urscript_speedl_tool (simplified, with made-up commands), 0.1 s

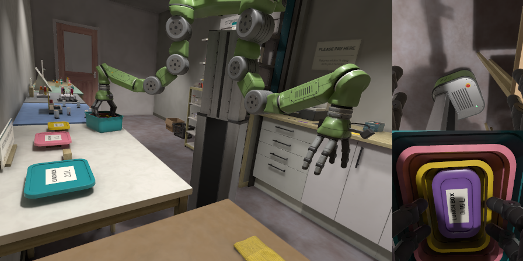R -517 277 1245, 0 100 0, -65 0 -76, 70, tips 19 -43 147, 18 43 147, -18 43 147, -18 -43 146. L 422 221 609, 0 100 0, -86 0 -51, 126, tips 18 74 147, 18 -74 147, -18 -74 147, -18 74 147. Base. Camera 357, 3 24 97, 99 -10 0

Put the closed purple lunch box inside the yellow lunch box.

right: speedl(in_tool([-0.006, 0.008, 0.002, 0.01, 0.00, 0.08]), a=5)
right: rq_move(114)
right: set_thumb([0.000, 0.000, 0.000])
right: set_index([0.000, 0.000, 0.000])
right: set_middle([0.000, 0.000, 0.000])
right: set_ring([0.000, 0.000, 0.000])
left: speedl(in_tool([0.000, 0.000, 0.000, 0.00, 0.00, 0.00]), a=5)
left: rq_move(0)
left: set_thumb([0.000, 0.000, 0.000])
left: set_index([0.000, 0.000, 0.000])
left: set_middle([0.000, 0.000, 0.000])
left: set_ring([0.000, 0.000, 0.000])
set_base([0.000, 0.000, 0.00])
